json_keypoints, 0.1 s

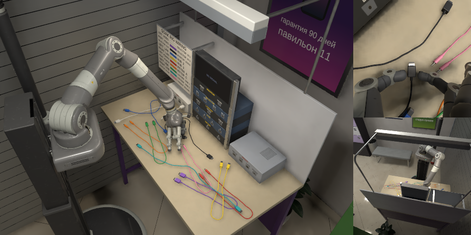R 605 166 9, 23 -30 -92, -63 -77 10, 24, tips 0 -25 158, 30 125 157, 0 23 160, -30 124 157. Camera 146 -994 1338, 25 68 -69, 94 -35 0
{"arm": {"points": [577.5, 202.9, 120.1, 619.2, 183.5, 7.1, 591.3, 149.3, 11.3], "thumb": [0.0, -25.1, 157.8], "index": [30.3, 124.8, 156.6], "middle": [0.0, 22.6, 159.9], "ring": [-30.3, 124.3, 157.3]}}

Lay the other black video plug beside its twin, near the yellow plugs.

{"arm": {"points": [577.9, 202.3, 116.3, 620.1, 183.3, 3.4, 592.3, 148.9, 7.5], "thumb": [0.0, -25.0, 157.8], "index": [30.3, 124.3, 157.0], "middle": [0.0, 22.3, 159.8], "ring": [-30.3, 124.5, 157.0]}}
